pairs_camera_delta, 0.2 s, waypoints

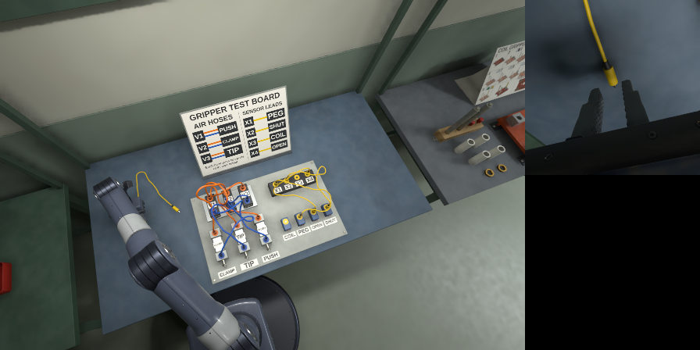R -487 180 1021, 5 59 81, 94 -29 15, 25. Base. Camera 1086, 3 -39 -92

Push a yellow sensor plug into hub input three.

position x=-1 y=+18 z=+30 rotation rx=+0.1 ry=+0.1 rz=+0.6 | base forward=+0 left=+0 turn_left=+0.0
